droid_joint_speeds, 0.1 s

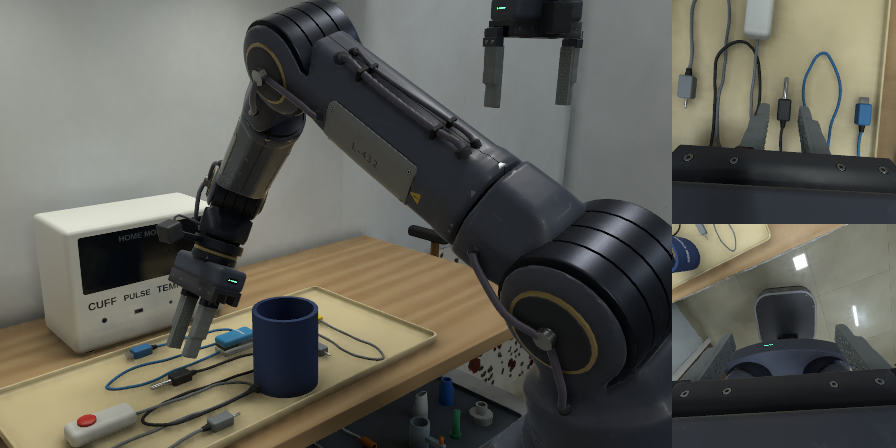R joints -44 21 -2 79 -14 93 43, 377 -13 397, 0 0 -100, 0 -100 0, 110. L joints 12 54 0 70 -51 66 123, 551 410 60, -13 42 -90, 95 30 0, 31. Torso joints 527. Base. Camera -247 575 447, 86 -43 -26, -44 -90 1

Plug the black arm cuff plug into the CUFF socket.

[0.00, 0.00, 0.00, 0.00, 0.00, 0.00, 0.00, 0.00, 0.02, 0.13, -0.03, -0.06, -0.01, -0.09, 0.03, 0.72, 0.000, 0.000, 0.000, 0.00]
